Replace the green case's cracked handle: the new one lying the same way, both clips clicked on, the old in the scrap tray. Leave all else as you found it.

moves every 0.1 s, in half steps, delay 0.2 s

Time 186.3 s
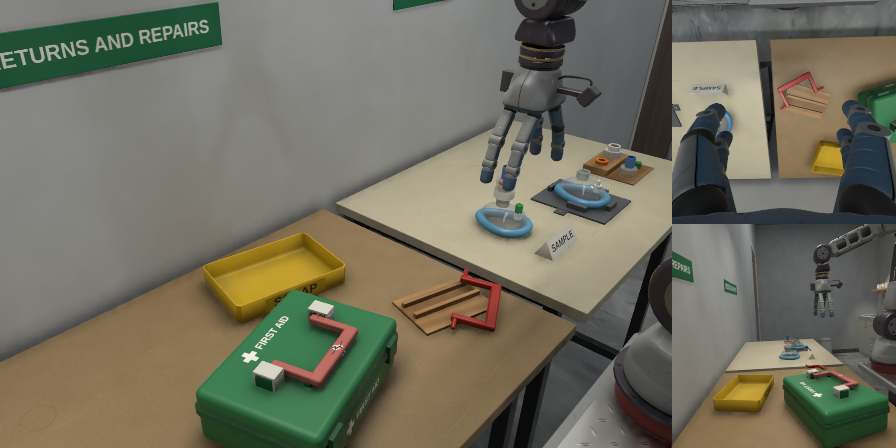C529 R573588460500600501430501428126t518426647i518574647m482574647r482426647e629499387

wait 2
R500502500
Re498488504
Re497478507
Re496474508
Re494472509
Re493468512
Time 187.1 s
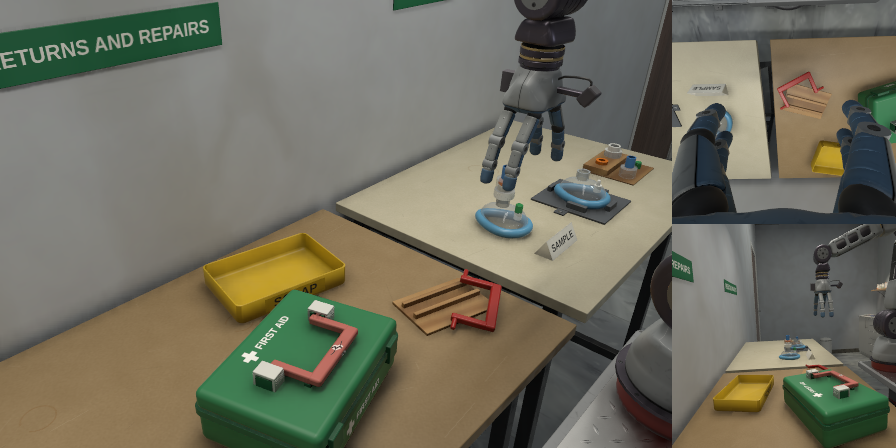C529 R573588460500600501430501428126t518426647i518574647m482574647r482426647e628496388

Re492462513
Re490460514
Re489458517
Re488456518
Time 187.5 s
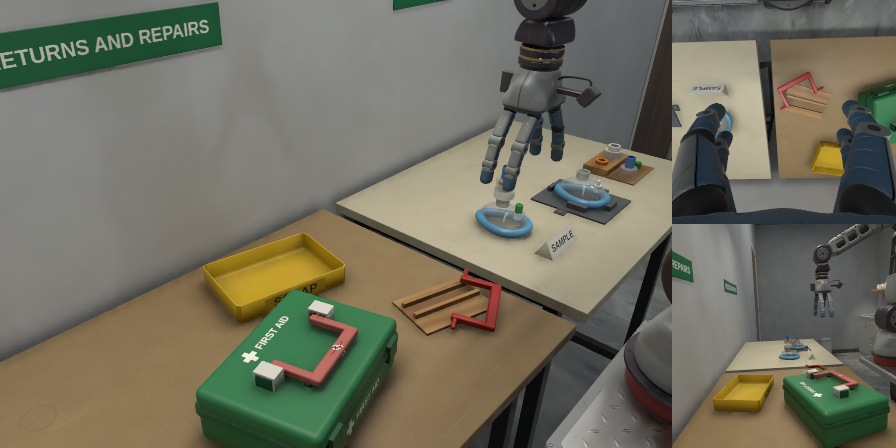C529 R573588460501600501430501428126t518426647i518574647m482574647r482426647e627489390

Re486456519
Re487458521
Re487460521
Re487460521
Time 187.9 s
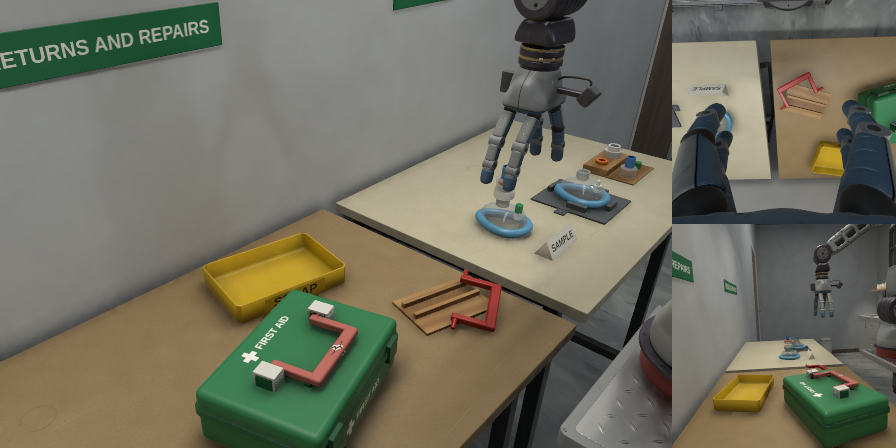C529 R573588460500600501430501428126t518426647i518574647m482574647r482426647e624480394

Re486460522
Re486462522
Re486466519
Re488472518
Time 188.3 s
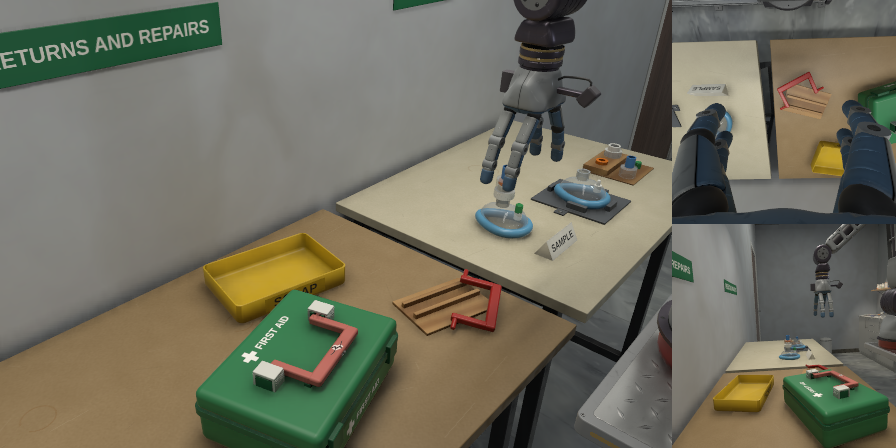C529 R573588460500600501430501428126t518426647i518574647m482574647r482426647e621471399

Re490476514
R500498500e492480510
Re494484509
R502498499
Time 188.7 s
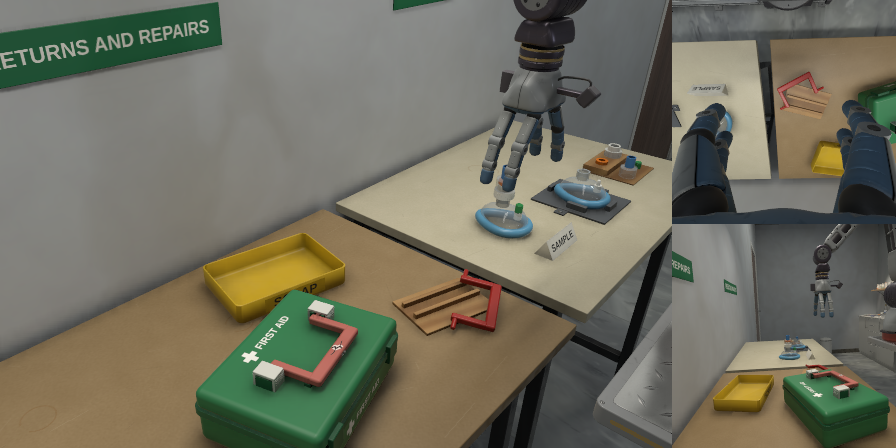C529 R573588460500600501430501428126t518426647i518574647m482574647r482426647e618465403

Re499494503
hold
R500498500
hold
